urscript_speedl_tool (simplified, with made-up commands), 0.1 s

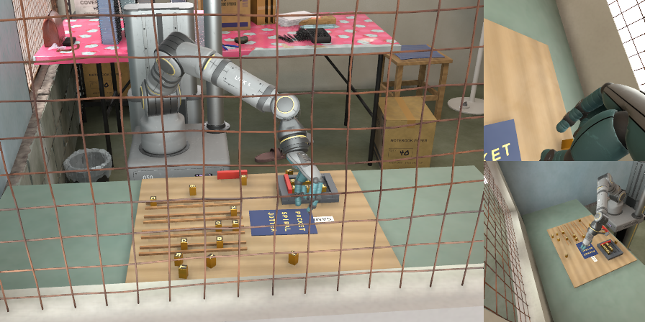R 130 660 1088, -18 96 -22, 56 -8 -82, 13, tips 13 21 104, 13 58 105, 5 36 62. Base. Camera 743, 0 45 89, 100 1 0

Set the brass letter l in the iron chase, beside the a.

speedl(in_tool([-0.170, 0.118, 0.113, -0.07, -0.32, -0.63]), a=5)
rq_move(213)
set_thumb([0.000, 0.000, 0.000])
set_index([0.000, 0.000, 0.000])
set_middle([0.000, 0.000, 0.000])
set_base([0.000, 0.000, 0.00])
